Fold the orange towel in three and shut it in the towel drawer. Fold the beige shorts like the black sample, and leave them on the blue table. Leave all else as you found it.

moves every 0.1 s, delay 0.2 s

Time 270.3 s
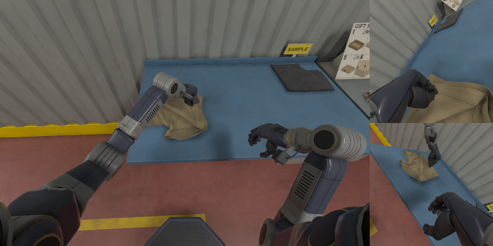C553 R563623317500600500459500591035t515522624i521571625m504571625r488572621l473574609e562632251 L506634382505600509441510420000t513453621i523450626m503451625r488449622l473447609e441609299 E500553

hold
Lt499502500m500498501
hold
hold
L499500499
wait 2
Lm499499501
Lt499502500
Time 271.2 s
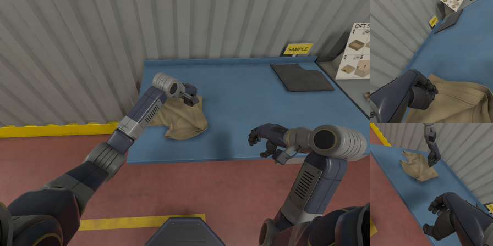C553 R563623317500600500459500591035t515522624i521571625m504571625r488572621l473574609e562632251 L506634382505599509441510420000t513453621i524450626m502450626r488449622l473447609e441609299 E500553

Lt499505501i500497501m499497501r500498500l499498500
L500500500t499515502i501489503m499487502r499488501l499493501
L501501502499500500500t500525502i500479502m499479501r498477502l499482501
L501502503t500525501i499480500m500480500r498477501l500479500
L501503503499500501500t501516501i500484499m501486499r501488499l501485499
L502504503499500502500i498492499m502494499r502496498l501492499
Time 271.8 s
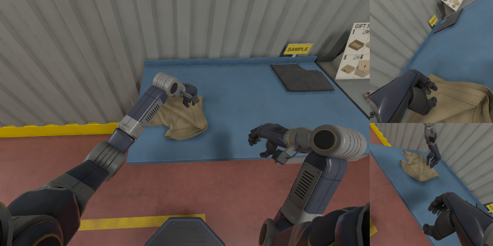C553 R563623317500600500459500591035t515522624i521571625m504571625r488572621l473574609e562632251 L506635383505600508441509420022t513471623i525436628m501434627r486433623l471435611e441609300 E500553

L502504504498500501500i498497499l501496499
L501504505498500501500t501500501l500498500
L501505504498500501500i499500499
L502506503498500502500t501499500
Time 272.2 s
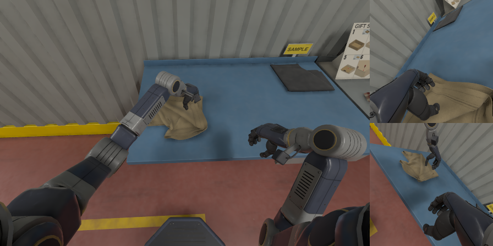C553 R563623317500600500459500591035t515522624i521571625m504571625r488572621l473574609e562632251 L507637385503600505441506419043t513483623i523425627m503425626r488425622l473423609e443607301 E500553

L502506503t501499500i499501499m501500499
L501507502499500501500
L501508501
L501507501
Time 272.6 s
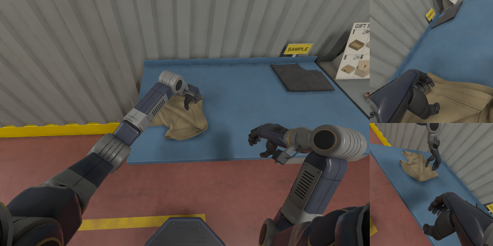C553 R563623317500600500459500591035t515522624i521571625m504571625r488572621l473574609e562632251 L507640386500600503441502419042t514482624i522425625m504425625r488425622l472423609e445605303 E500553

L500507500
L500508500
L500508499
L500508499
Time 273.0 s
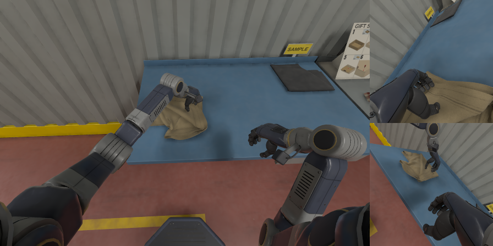C553 R563623317500600500459500591035t515522624i521571625m504571625r488572621l473574609e562632251 L508644387500600502441502419041t515482624i521426625m504425625r488425622l472423609e446604303 E500553

L499507499500500500500
L499507499
L500506499
L500506499
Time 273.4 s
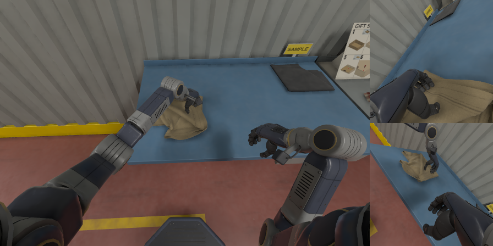C553 R563623317500600500459500591035t515522624i521571625m504571625r488572621l473574609e562632251 L508647387500600502441502419041t515482624i521426625m504425625r488425622l472423609e447605303 E500553

L499505499
L499504498
hold
Li500499500
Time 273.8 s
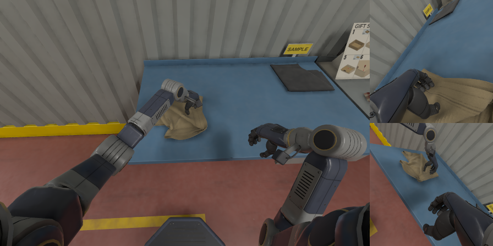C553 R563623317500600500459500591035t515522624i521571625m504571625r488572621l473574609e562632251 L508650387500600502441502419041t515482624i521426625m504425625r488425621l472423609e447606303 E500553

Lr500502500l500502500
Lt501495500i500502500m500501500r500505500l500505500
Lt501491499i500505500m500502500
Lt501491499
Lm500502500r500503500l500503500
Lt500498500i500503500m500503500r500503500l500503500
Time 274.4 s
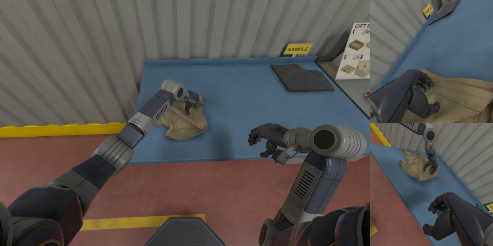C553 R563623317500600500459500591035t515522624i521571625m504571625r488572621l473574609e562632251 L508650387500600502441502419037t515479624i521427625m504425625r488429621l472427609e447606302 E500553

Lt500500501i500502500m500502500r500503500l500503500
Lt500496500i500504500m500503500r500502500l500502500
Lt501482495i499511497m500507499r500502500l500502500
Lt503468487i499519494m500511497r500502500l500503500
Lt504465484i499521493m500512497r500503500l500503500
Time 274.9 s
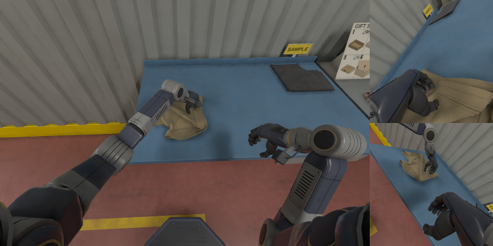C553 R563623317500600500459500591035t515522624i521571625m504571625r488572621l473574609e562632251 L508650387500600502441502419030t515474624i521430625m504428625r488433621l472431609e447606302 E500553

L499501499t503477488i500515495m500510497r500504500l500504500
Lt503480490i500515495m500507498r500504500l500504500
Lt503480489i500517494m500507498r500504500l500505500
Lt503479488i499518493m500508498r500504500
